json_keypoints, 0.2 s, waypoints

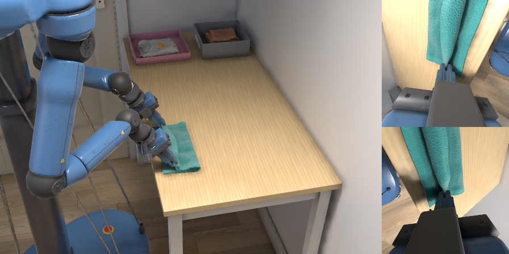R 332 -101 38, 59 1 -81, 81 1 59, 4. L 325 119 37, 58 1 -81, -81 -1 -58, 5. Base. Camera 149 -1323 1093, 16 79 -60, 98 -20 0
{"right": {"points": [261.0, -101.9, 135.2, 321.8, -101.3, 31.0, 341.5, -101.1, 45.4]}, "left": {"points": [255.1, 118.0, 134.9, 314.9, 118.5, 30.2, 334.9, 118.8, 44.5]}, "base": [0.0, 0.0, 0.000]}

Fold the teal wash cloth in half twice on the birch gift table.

{"right": {"points": [251.0, -101.8, 124.3, 314.2, -100.9, 21.5, 334.3, -100.7, 37.0]}, "left": {"points": [244.4, 118.6, 123.0, 307.8, 119.0, 20.3, 328.0, 119.2, 35.9]}}
